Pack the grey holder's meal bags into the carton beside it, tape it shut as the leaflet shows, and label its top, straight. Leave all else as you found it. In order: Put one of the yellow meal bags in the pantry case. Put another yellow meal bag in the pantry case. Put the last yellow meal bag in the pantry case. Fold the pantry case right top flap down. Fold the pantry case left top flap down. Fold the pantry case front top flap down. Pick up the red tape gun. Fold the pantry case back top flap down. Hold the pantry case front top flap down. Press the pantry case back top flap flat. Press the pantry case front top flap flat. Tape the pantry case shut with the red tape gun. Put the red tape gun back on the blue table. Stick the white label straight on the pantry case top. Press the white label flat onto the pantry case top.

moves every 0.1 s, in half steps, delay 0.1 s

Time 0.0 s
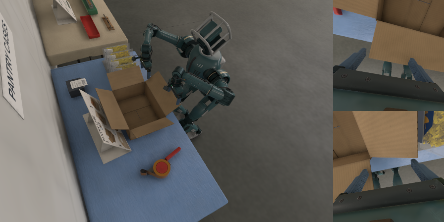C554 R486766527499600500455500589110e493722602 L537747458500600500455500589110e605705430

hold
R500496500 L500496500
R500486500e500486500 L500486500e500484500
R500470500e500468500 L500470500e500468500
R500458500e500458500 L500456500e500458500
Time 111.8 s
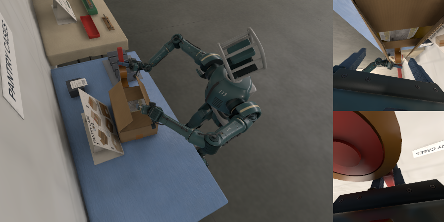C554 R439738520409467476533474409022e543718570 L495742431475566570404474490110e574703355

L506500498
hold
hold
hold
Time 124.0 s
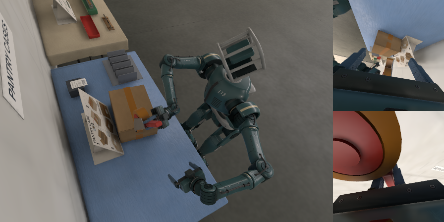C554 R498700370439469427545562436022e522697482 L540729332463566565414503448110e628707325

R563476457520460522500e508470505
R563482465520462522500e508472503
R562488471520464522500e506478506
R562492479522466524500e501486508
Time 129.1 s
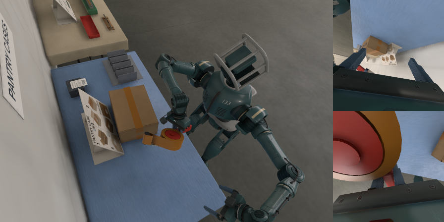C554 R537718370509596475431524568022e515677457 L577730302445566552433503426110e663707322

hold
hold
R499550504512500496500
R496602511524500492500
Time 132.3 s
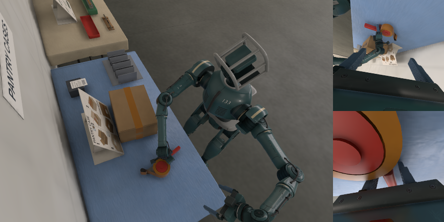C554 R536810378525594523432500574054e520728434 L576729303445566552433503426110e663708322

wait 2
R499496497
R497490497
R494472493
R487450489
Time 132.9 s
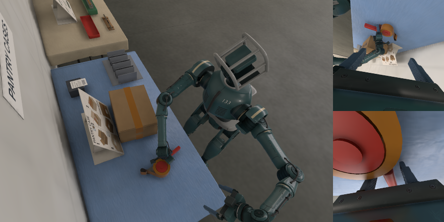C554 R536809377525594523432500574056e520728434 L576729303445566552433503426110e663708322

R482430485
R480422484
R482410485
R484400485
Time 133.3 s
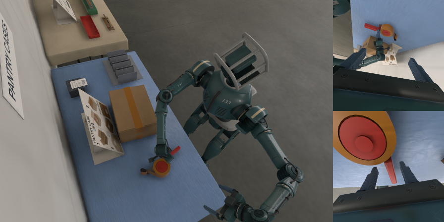C554 R532795375525594523433500574056e519721434 L576729303445566552433503426110e663708322

R485394488
R487394489
R492394488496500500500e505440504
R499392491486500503500e492430521
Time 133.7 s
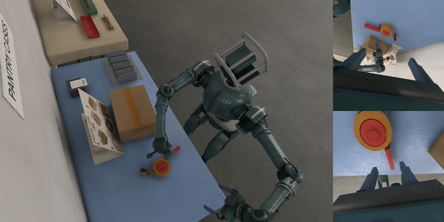C554 R529773372525594523433500574056e520710433 L576729303445566552433503426110e663708322

R506386496477500508500e481422544
R516384498470500512500
R520382499465502512500
R520382499463502512500
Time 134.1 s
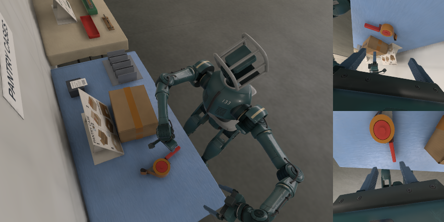C554 R530749370520598508432508573056e517694441 L576729303445566552433503426110e663708322

R520380499463500512500
R520378499465500514500e504434557
R517410500472500511500
R509456499
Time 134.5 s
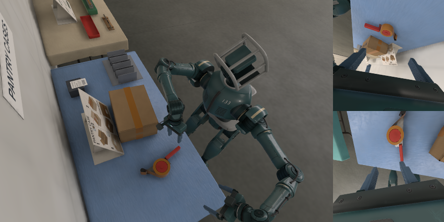C554 R535723370510597480431522570056e515679454 L576729303445566552433503426110e663708322

hold
hold
hold
hold
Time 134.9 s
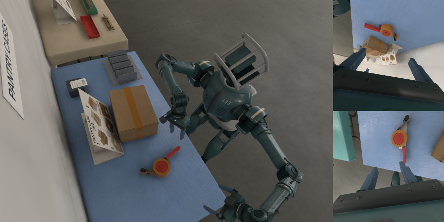C554 R536717370509596474431524568056e515677457 L576729303445566552433503426110e663708322

hold
R497502501
hold
hold
hold
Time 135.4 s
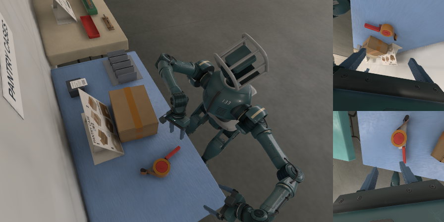C554 R536717370509596475431524568056e515677457 L576729303445566552433503426110e663708322

hold
B500498499
B500493497
B500489495
B500484494
B500480492
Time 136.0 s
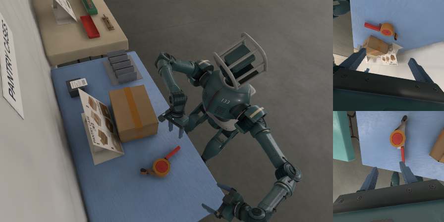C554 R533717373509596475431524569056e513677460 L574729305446566552432503426110e660708324

B500476491
B500473489
B500470488
B500467487
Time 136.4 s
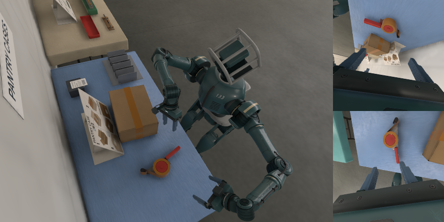C554 R525717383508596474433524571056e508677471 L564729314447566554430503428110e651708331

B500465486
B500464486
B500463485
B500462485
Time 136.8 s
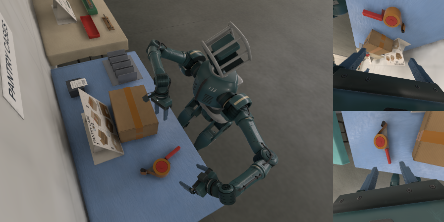C554 R514717399507596474436524573056e500677487 L549729329450566556427503431110e637708341

B500462485
B500463486
B500465486
B500467487
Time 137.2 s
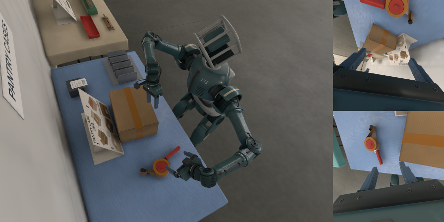C554 R502717417506596474440524576056e492677506 L534729345452566558424503435110e622708354

B500469487
B500472489
B501475490
B501479492
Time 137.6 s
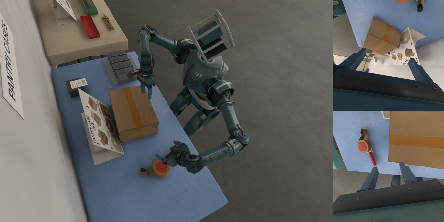C554 R492717433505596473443524578056e486677521 L522729360454566560422503437110e610708365

B500483493
B500487495
B500491496
hold
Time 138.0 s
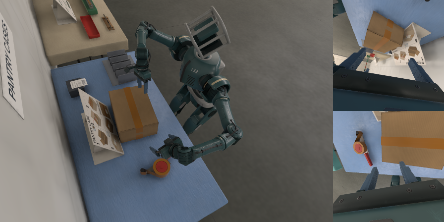C554 R487717441504596473444524579056e483677530 L516729368456566560421503439110e604708371

hold
hold
hold
hold
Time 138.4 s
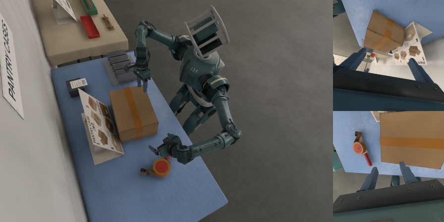C554 R487717442504596473445524580056e482677531 L515729369456566561421503439110e603708372

hold
hold
R456508496490520500484
R409514495480538498500
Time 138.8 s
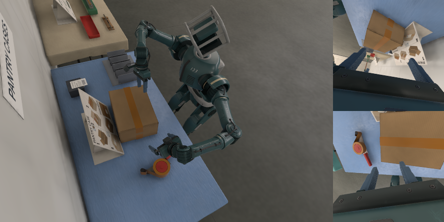C554 R487717442504596473445524580056e482677531 L515729369456566561421503439110e603708372

R384520501476546498500
R383522505476546498500
R384524511478548500500
R383524519478546500500e487520538
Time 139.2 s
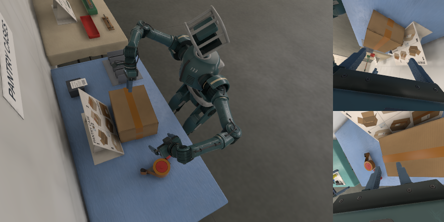C554 R465721442495591458471539588040e478682538 L515729369456566561421503439110e603708372

R383526529478544500500
R386530536480544500500
R388532544479544502500
R393532549481540503500
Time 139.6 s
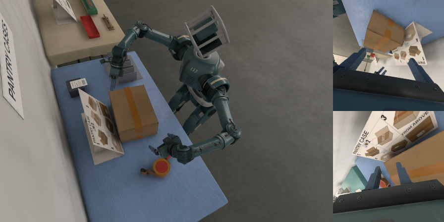C554 R440727447480583449501553585040e474687546 L515729369456566561421503439110e603708372

R396534556481538503500
R401536561481538503500
R406538568483536503500e495524538
R409540575485536503500e497522536
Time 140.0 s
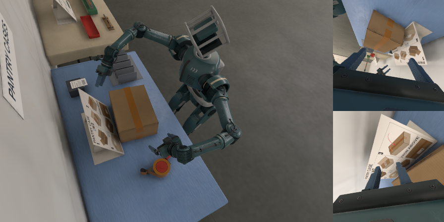C554 R417734458464575445524564573040e472694555 L515729369456566561421503439110e603708372

R414538578485534505500e499522536
R419542585485532505500e501522539
R427542588485530505500e501524539
R432542591487530506500
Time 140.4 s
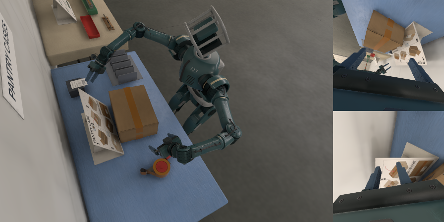C554 R398743474448568448539573556040e472699563 L515730369456566561421503439110e603708372

R437544596489528506500
R441544601488528508500
R450544603488526508500
R458544604489524506500
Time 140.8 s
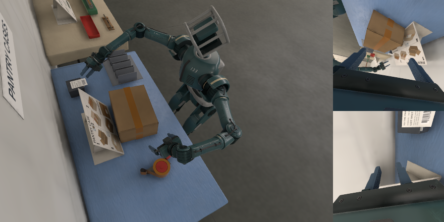C554 R383752495435560454546580540040e472705571 L515729369456566561421503439110e603708372

R466542595491520506500
R476542585493516507500
R492552566495512503500
R504566543498506502500
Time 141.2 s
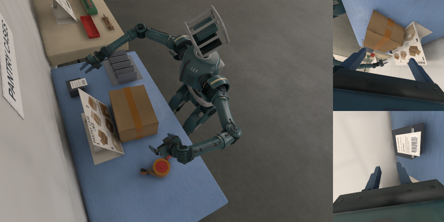C554 R375762515426554460547584526040e475711580 L515729369456566561421503439110e603708372

R514578525
R519580516500502502500
R515552509
hold
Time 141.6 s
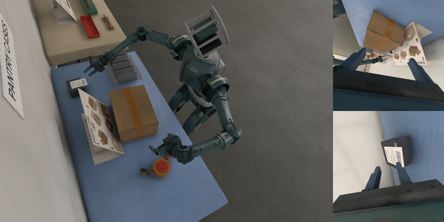C554 R378777522424553461547585524040e476721584 L515729369456566561421503439110e603708372

R500498500500500500500
R500500498
hold
hold
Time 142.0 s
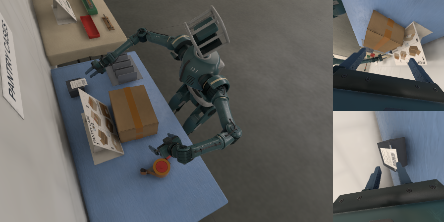C554 R379780522424553462547585524040e477722584 L515729369456566561421503439110e603708372

hold
hold
R500498498
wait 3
R497526493500498500500
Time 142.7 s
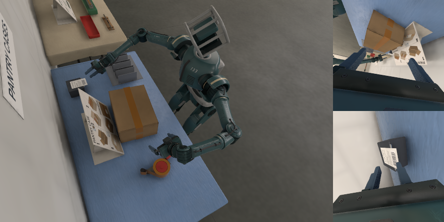C554 R379780522424553462547585524040e477722584 L515729369456566561421503439110e603708372

R492550488
R485552485500498500500
R479538484500498500500
R474528485
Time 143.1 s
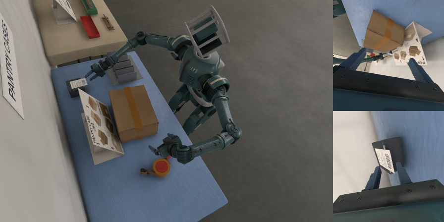C554 R377787519425553461547585524040e475727579 L515729369456566561421503439110e603708372

R472518485
R479506490
hold
hold
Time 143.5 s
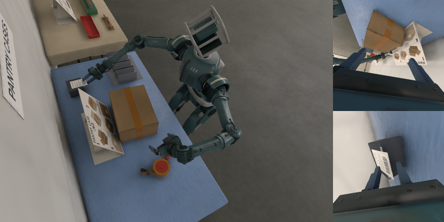C554 R372792516425553460547585525040e472727569 L515729369456566561421503439110e603708372

hold
hold
hold
R500500500500500500460
hold
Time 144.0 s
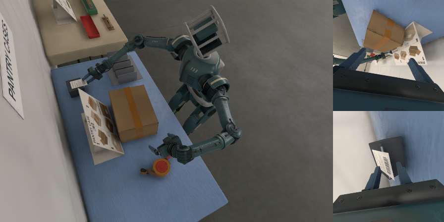C554 R372792516425553460547585525039e472726568 L515729369456566561421503439110e603708372

R500500500
hold
hold
hold
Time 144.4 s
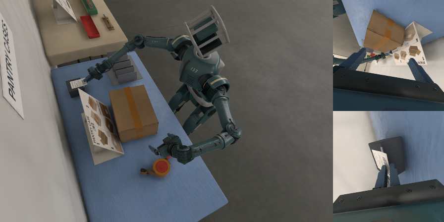C554 R372792517425553460547585525005e472726568 L515729369456566561421503439110e603708372

hold
hold
R506518503
R507514503
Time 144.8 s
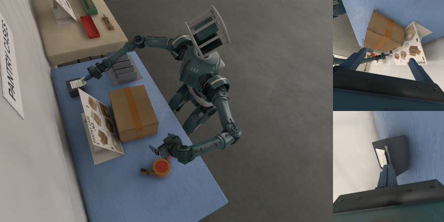C554 R371789516424551460545586523000e472726569 L515729369456566561421502439110e603708372

R513502506
R521482510
R526460513e507462540
R523444508e509456538
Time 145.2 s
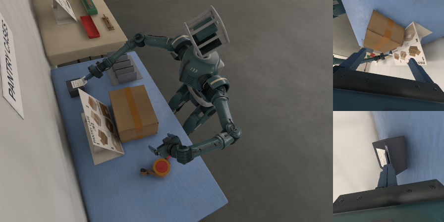C554 R373786518425553460547585524000e473726573 L515729369456566561421503439110e603708372

R519438506
R511426504
R504412501
R497402495e506446509
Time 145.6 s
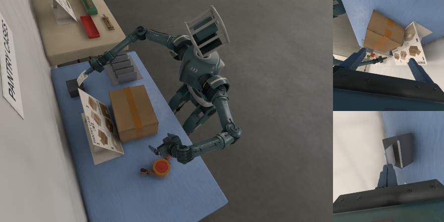C554 R377771519425553461547585525000e475716581 L515729369456566561421503439110e603708372

R493396495e505452505
R493394495500498498500
R520416481502490498500
R565456455505474497500
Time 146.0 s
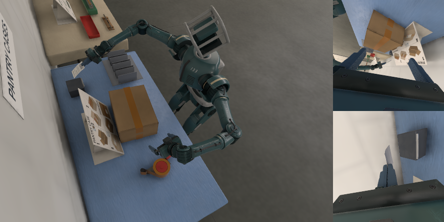C554 R376749518425553460547585526000e476705583 L515729369456566561421503439110e603708372

R599490437507462497500
R612496431507456497500
R612496433509458498500
R614498432509456496500
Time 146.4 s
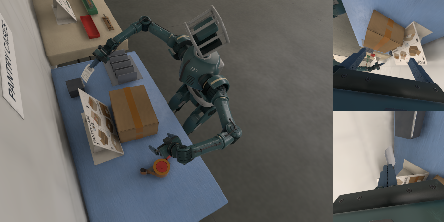C554 R397746506440557444539582542000e481702590 L515729369456566561421503439110e603708372

R614496432507456495500e510492512
R614496432507458495500
R614498434509458496500
R614498434509456496500
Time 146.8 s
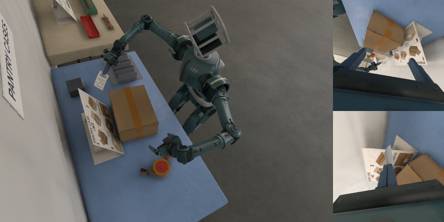C554 R422745492460562433526578557000e483701593 L515729369456566561421503439110e603708372

R616498434509456496500
R618498435507458495500
R615496438507458495500e485486471
R613496440509458498500e483482462
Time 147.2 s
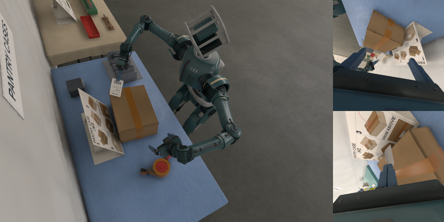C554 R447744479485568428508573567000e481701590 L515729369456566561421503439110e603708372

R613496440509458498500e480484456
R615496438507456495500e477488447
R615496440507458495500
R617494440509458496500
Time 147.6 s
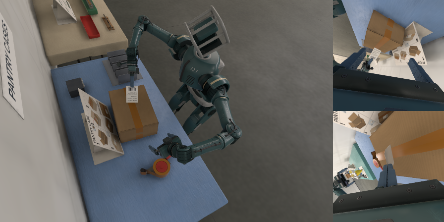C554 R472743467509572431487569571000e477697581 L515729369456566561421503439110e603708372

R590496456507466497500
R541500479
R507500497
hold
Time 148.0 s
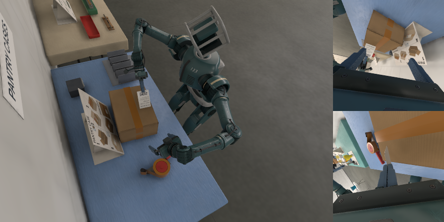C554 R487743460522575437475566570000e474695569 L515729369456566561421503439110e603708372

R498500500500500498500
R498500500
hold
R502514502
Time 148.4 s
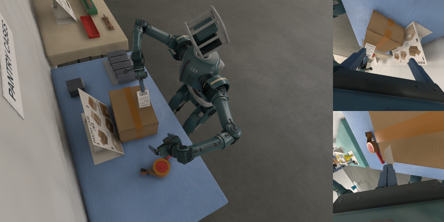C554 R487743460523575437475567570000e474696569 L515729369456566561421503439110e603708372

R504542503
R501558506e496518501
R496552511e499514508
R494544519
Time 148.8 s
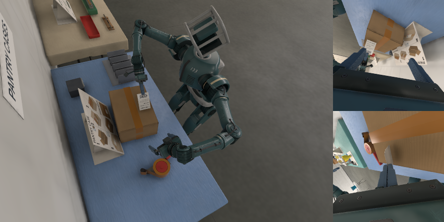C554 R487751461523574437475567570000e473698570 L515729369456566561421503439110e603708372

R493540527
R491540529
R491542525
R495542517
